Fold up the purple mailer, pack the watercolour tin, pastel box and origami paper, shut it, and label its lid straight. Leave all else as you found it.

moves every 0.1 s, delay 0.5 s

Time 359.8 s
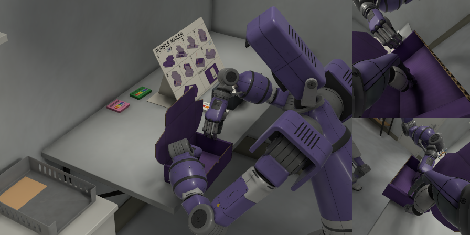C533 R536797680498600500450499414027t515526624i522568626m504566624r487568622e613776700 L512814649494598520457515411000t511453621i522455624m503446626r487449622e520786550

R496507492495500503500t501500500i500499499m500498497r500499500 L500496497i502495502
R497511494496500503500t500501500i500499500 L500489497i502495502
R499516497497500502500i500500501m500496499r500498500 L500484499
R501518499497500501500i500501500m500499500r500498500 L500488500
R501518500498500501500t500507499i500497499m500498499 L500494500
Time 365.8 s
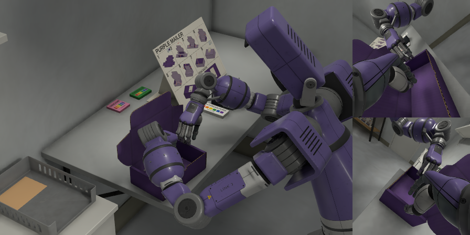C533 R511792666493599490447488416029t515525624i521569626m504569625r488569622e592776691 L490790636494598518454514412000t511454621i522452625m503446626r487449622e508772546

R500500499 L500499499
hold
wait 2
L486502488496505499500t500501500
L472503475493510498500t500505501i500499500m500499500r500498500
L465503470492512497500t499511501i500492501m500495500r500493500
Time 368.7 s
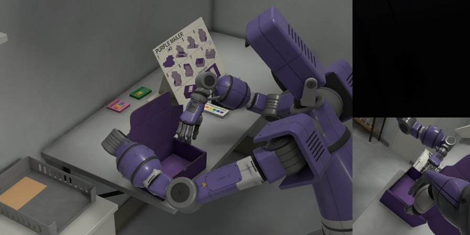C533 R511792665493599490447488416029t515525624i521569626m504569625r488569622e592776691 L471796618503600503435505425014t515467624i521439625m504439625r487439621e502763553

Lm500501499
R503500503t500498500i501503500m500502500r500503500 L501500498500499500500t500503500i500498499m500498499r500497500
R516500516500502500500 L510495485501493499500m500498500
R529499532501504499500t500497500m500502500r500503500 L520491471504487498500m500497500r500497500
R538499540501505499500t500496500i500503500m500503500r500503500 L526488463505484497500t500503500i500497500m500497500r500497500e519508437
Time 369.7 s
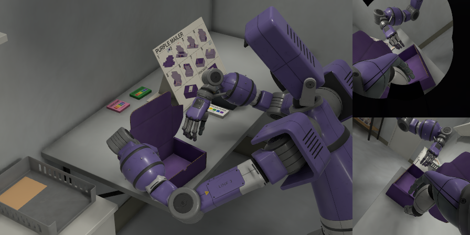C533 R521791676493599491443489419036t515522624i521572626m504572625r488573622e602776697 L478787609504600507447508415020t515470624i521436625m504436625r487435621e506764535

R536499540501505499500t500494500i500506500m500506500r500506500 L506497492
R537500540501505499500t500498500i500502500m501502500r500502500
R538499541501505498500t500494500i500506500m501506500r500506500 L500500500500500499500
R538499541501505498500t500498500i500502500m500502500r500502500
R537499541502505498500t500494500i500506500m500506500r500506500
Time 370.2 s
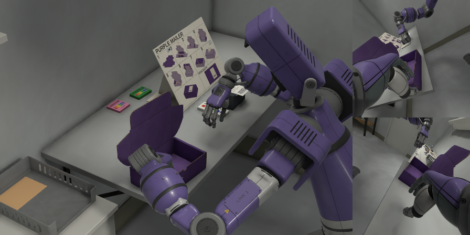C533 R541791697494600494435491424047t515516624i521578626m503578625r488578622e623771704 L489782593505599516469517406030t515475624i521431625m504431625r487430621e519759509

R537499540502505498500t500498500i500502500m500502500r500502500
R538499541501505499500t500494500i500506500m500506500r500506500
R537500540501505499500t500497500i500502500m500502500r500502500
R537499540501504498500t500493500i500506500m500506500r500506500
R538499541502505498500t500497500i500502500m500502500r500502500
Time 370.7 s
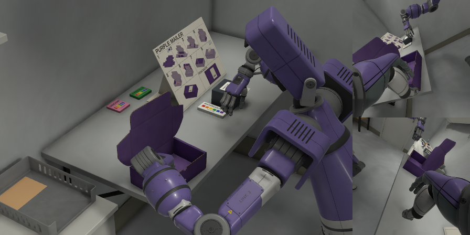C533 R563790721496600496428495431061t515509624i521585626m504585625r488585622e639765706 L489782593506598517470518406031t515476624i521430625m504430625r487430621e520758508

R537499540502505498500t500494500i500506500m500506500r500506500
R537500540501505498500t500497500i499503500m500503500r500503500
R537499541501505499500t500494500i499506500m500506500r500506500
R535499539502505498500
R522499524
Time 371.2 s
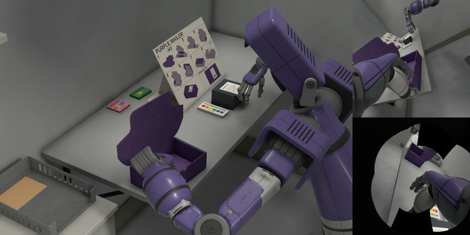C533 R583790742497600498422497438073t515503624i522591626m504591625r488591622e648757708 L489782593506598517470518406031t515476624i521430625m504430625r487430621e520758508

R508499509
hold
hold
R499500500500500500500
hold
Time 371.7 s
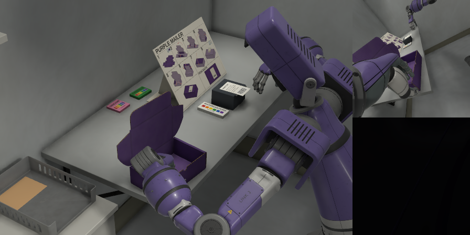C533 R599789759499600500418499443086t515496624i521597626m504597625r488597622e646751710 L489782593506598516470517406031t515476624i521430625m504430625r487430621e520758508

B500500505
B502498517
B503496534
B505494549
R500501500 L500501500 B506492561
B507491567
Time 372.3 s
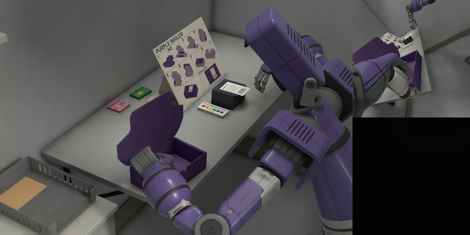C533 R599789759499600500418500443086t515496624i521597626m504597625r488597622e645751711 L489782593506598516470517406031t515476624i521430625m504430625r487430621e520758507

B507491569
B507493561
B505494550
B504496535
B502498518
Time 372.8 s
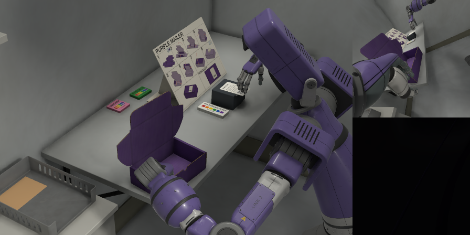C533 R571789757499600500428500431086t515496624i521597626m504597625r488598622e621751718 L490782576503598517486518403031t515476624i521430625m504430625r487430621e536758495

hold
hold
hold
hold
hold
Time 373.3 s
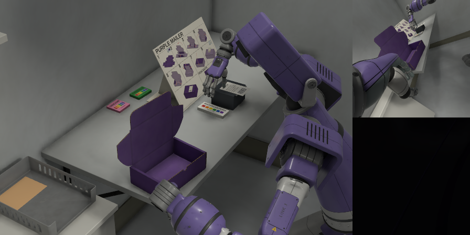C533 R539789751500600500442500419086t515496624i521597626m504597625r488598622e599751721 L493782557500598518504518402031t515476624i521430625m504430625r487430621e551758487

hold
Re504493502
Re506487504
Re507485504
Re505486504
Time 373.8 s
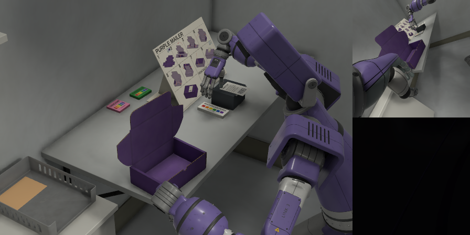C533 R539789751499600500442500419086t515496624i521597626m504597625r488598622e600751721 L493782557500598517504517402031t515476624i521430625m504430625r487430621e550758487

Re504487503
Re503488503
Re503488502
hold
Re501494501
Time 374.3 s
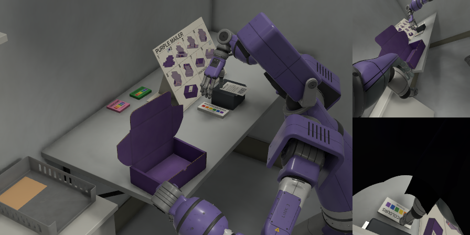C533 R539789751500600500442500419086t515496624i521597626m504597625r488598622e602745723 L493782557500598517504517402031t515476624i521430625m504430625r487430621e550758487

hold
hold
hold
R498511501499500500500
R496522502
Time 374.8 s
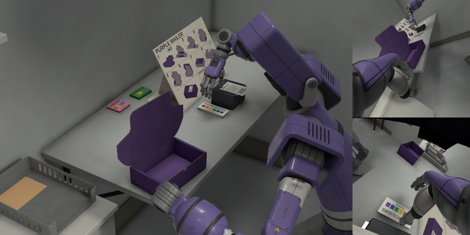C533 R539789751500600500442500419086t515496624i521597626m504597625r488598622e603741723 L493782557500598517504517402031t515476624i521430625m504430625r487430621e551758487

R496528501499501500500
R498526501
R500526500
R500526500
R500524500
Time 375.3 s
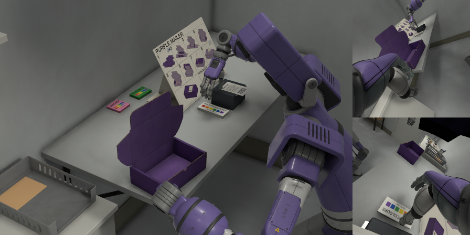C533 R538795751500600499442499419086t515496624i521597626m504597625r488598622e601742723 L493782557500598517504517402031t515476624i521430625m504430625r487430621e550758487

R500523500
R500519501
R500516500
R500509500
hold
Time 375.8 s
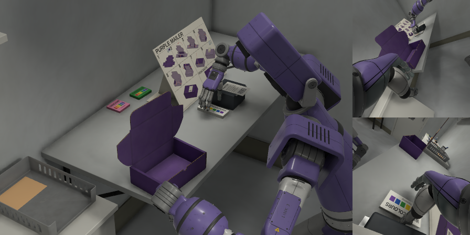C533 R538809751499600498441498419086t515496624i521597626m504597625r488598622e598748722 L493782557500598517504517402031t515476624i521430625m504430625r487430621e550758487

R500500500
Rt500503500i500499500m500497500r500498500
Rt500508500i500493500m500491500r500492500
Rt500512500i500490500m500488500r500489500
Rt500511500i500490499m500488500r500489500
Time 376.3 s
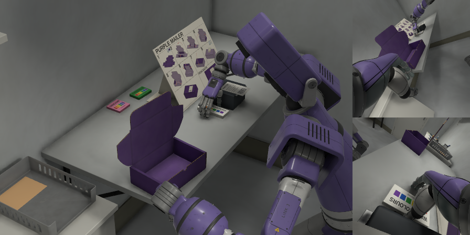C533 R538814751499600499441498419086t515496624i521597626m504597625r488597622e596751721 L493782557500598517504517402031t515476624i521430625m504430625r487430621e550758487

Rt500497500i500490500m500488500r500489500
Ri500489500m500489500r500488500
Ri501490500m500495500r500495500
Ri501495500m500499500r500495500
Rt500503500i500500499m500499500
Rt501508500i500498499m500498499r500495500
Rt501513500i500495499m500496499r500499500
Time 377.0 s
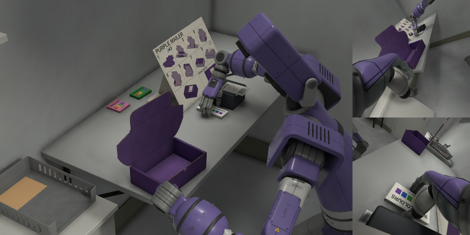C533 R538814751499600499441498419061t515503625i520581626m504578625r488579622e596751721 L493782557500598517504517402031t515476624i521430625m504430625r487430621e550758487

Rt501515499i500492499m500495499
R500499500t500514499i500492499m500494499r500497499
R499490499t500514499i499491499m500493499
R498481498
R498476497t500515499
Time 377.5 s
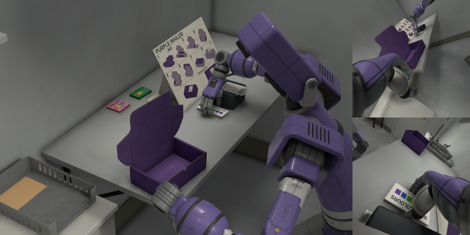C533 R538814751499600499441498419055t515506625i521575625m504575625r488574622e596751721 L493782557500598517504517402031t515476624i521430625m504430625r487430621e550758487

R499477497i500492499e508487504
R499486498
R500494499
hold
hold
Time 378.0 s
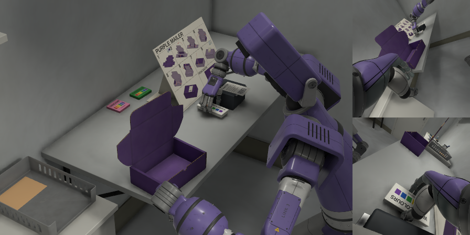C533 R537809751499600499441499419051t516507624i521573625m504573625r487573621e598749722 L493782557500598517504517402031t515476624i521430625m504430625r487430621e550758487

hold
hold
R498486482
R497474464t499515499
R498472452
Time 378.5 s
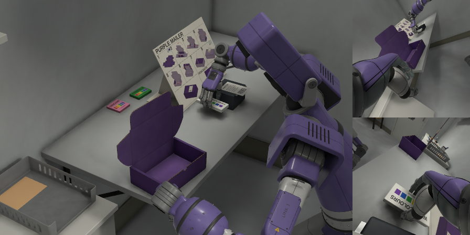C533 R537804750499600499441499419051t516507624i521573625m504573625r487573621e600746722 L493782557500598517504517402031t515476624i521430625m504430625r487430621e551758487

R497477449
R496482445499501500500
R496487445
R495492445
R493494443
R491495444
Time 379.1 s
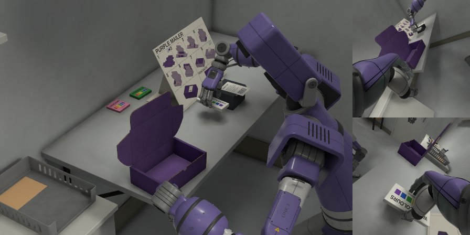C533 R536795735500600499441499419051t515507624i521573625m504573625r487573621e612735724 L493782557500598517504517402031t515476624i521430625m504430625r487430621e551758487

R488497444499501501500
R485498445
R482499447
R477499449e470535498
R473500451e462536495
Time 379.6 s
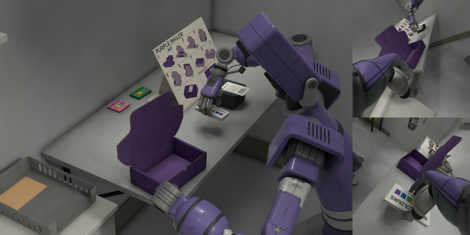C533 R533790703500600499440499420051t515507624i521573625m504573625r487573621e616729724 L493782557500598517504517402031t515476624i521430625m504430625r487430621e550758488

R470499453
R468500454500501500500
R465499457
R463499459
R463500460
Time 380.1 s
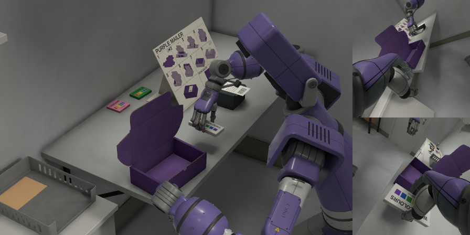C533 R522789676499600499440499420051t515507624i521573625m504573625r487573621e604744723 L493782557500598517504517402031t515476624i521430625m504430625r487430621e550758488

R463504462
R467514467
R472524474t498515500r500499500
R481533484
R489535493
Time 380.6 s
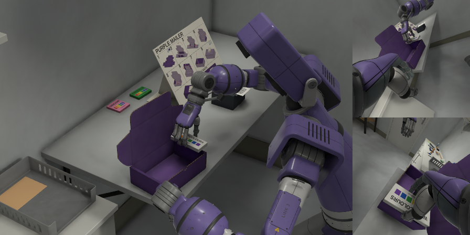C533 R505789655500600499439499421051t515507624i521573625m504573625r487573621e577759712 L493782557500599517504517402031t515476624i521430625m504430625r487430621e550758487

R495533499e503510495
R498528502t501516499r500498500
R500523502
R501520501t501512499i500494499m500496499
R500511500t500504500i500498500m500498500r500499500
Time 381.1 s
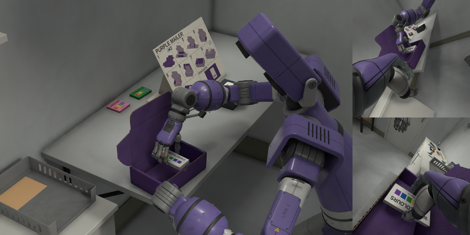C533 R490802642500600499439499421051t514506625i521573625m504573625r487573622e565767701 L493782557500598517504517402031t515476624i521430625m504430625r487430621e550758487

Rt499499500i500501500m500501500r500501500
R500500500t499499500m500502500r500502500
Rt499499500i500502500m500503500r500503500
Rt500498500i500503500m500503500r500503500
Rt500495500i500507500m500507500r500507500
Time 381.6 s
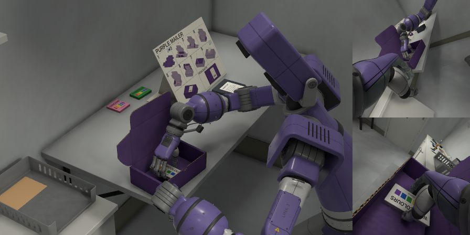C533 R490813642499600499439499421052t514506624i521573625m504573625r487573622e567771700 L493782557500598517504517402031t515476624i521430625m504430625r487430621e551758487

Rt501490500i500517500m500517500r500516500
Rt501490500i500518500m500517500r500517500
Rt501495500m500512500r500513499
Rt501501500
Rt500504500
Rt500504500
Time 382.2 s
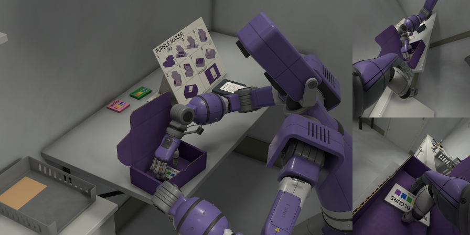C533 R490813642499600499439499421070t514498625i521583626m504583625r487583622e567771700 L493782557500598517504517402031t515476624i521430625m504430625r487430621e551758487

Rt500503500
hold
hold
hold
R500500501
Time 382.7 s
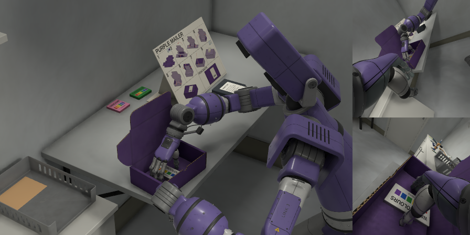C533 R490813642499600499439499421082t515498625i521595625m504595625r487596621e567771700 L493782557500598517504517402031t515476624i521430625m504430625r487430621e551758487

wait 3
R502478500
R505457501
R512448504
R520455509
R528468520500501499500
R533481530500502500500
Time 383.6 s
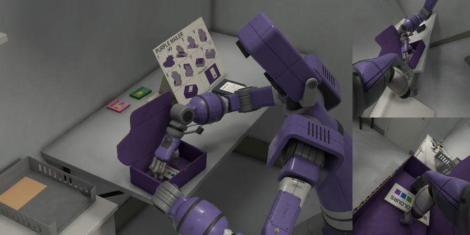C533 R490807642499600499439498421082t515498625i521595625m504595625r487596621e566770700 L493782557500598517504517402031t515476624i521430625m504430625r487430621e551758487

R536492537500503500500
R535498540501503500500e548479527
R534501542501504500500e551473525
R533501543501505500500
R533500545502506500500
